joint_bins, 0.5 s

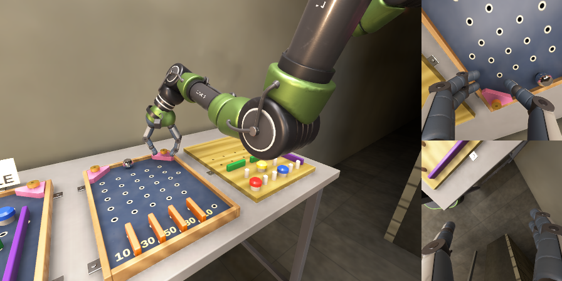R joints -14 73 3 10 -115 15, 685 -52 185, 0 0 -100, 100 0 0, 126, tips 0 -75 146, 12 74 147, -12 74 147. L joints 32 12 93 -33 -81 -126, 474 536 69, 0 1 -100, 3 100 1, 41, tips 0 30 146, 12 -29 146, -12 -29 147. Torso joints 723. Base. Camera -129 412 336, 93 -5 -36, -5 -100 0

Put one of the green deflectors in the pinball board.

128 128 129 128 128 128 255 128 128 128 128 128 128 128 128 128 99 95 168 148 142 88 83 128 128 128 128 128 128 128 128 128 128 128 128 128
